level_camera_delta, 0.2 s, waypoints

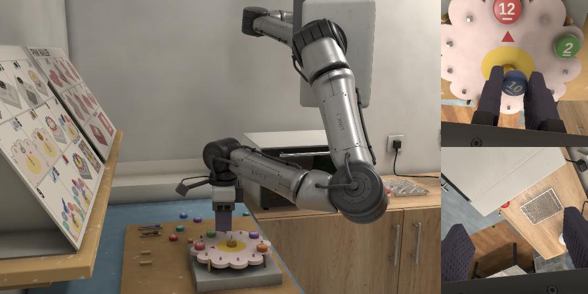R 451 54 1896, 0 100 0, 27 0 96, 94. L 3 412 1016, 0 100 1, -1 -1 100, 25. Base. Camera 542, 0 21 98, 100 1 0

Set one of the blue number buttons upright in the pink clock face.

R500500500 L493505457499456500491 B500500500
